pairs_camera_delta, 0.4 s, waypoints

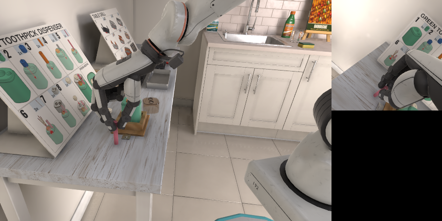R -131 31 583, -13 87 47, -99 -7 -15, 1, tips 21 53 176, 34 73 178, 9 77 178, -14 58 86, -31 57 78. Camera 1208, 6 -88 -48

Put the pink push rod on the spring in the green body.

position x=+6 y=-55 z=-17 grip=-1 thumb thumb_x=+0 thumb_y=+5 thumb_z=-2 index index_x=+0 index_y=-3 index_z=-1 middle middle_x=+0 middle_y=-3 middle_z=-1 ring ring_x=+0 ring_y=+1 ring_z=-1 little little_x=+1 little_y=-1 little_z=+0
